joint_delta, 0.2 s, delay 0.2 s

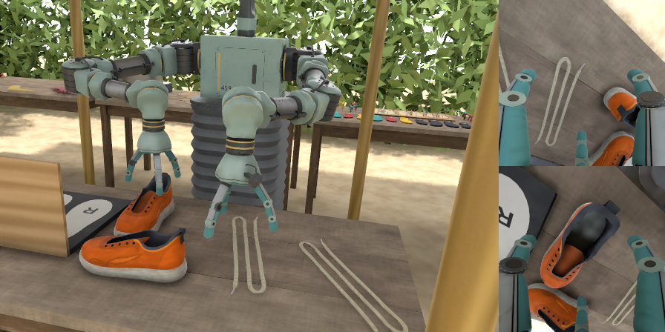R joints 81 40 -94 118 111 -102 19, 420 -162 114, -1 0 -100, -4 100 0, 142, tips 0 -82 147, 71 41 147, -71 41 147. L joints 80 14 -76 52 105 -107 -135, 668 135 146, 10 0 -99, 90 -43 9, 142, tips 0 82 147, 71 -41 147, -71 -41 147. Torso joints 397. Base. Camera 1433 314 535, -93 -19 -32, -21 98 5

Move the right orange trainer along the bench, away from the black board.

R389488508449382536457500t500500500i500500500m500500500 L500500500501500500501500 B500500500
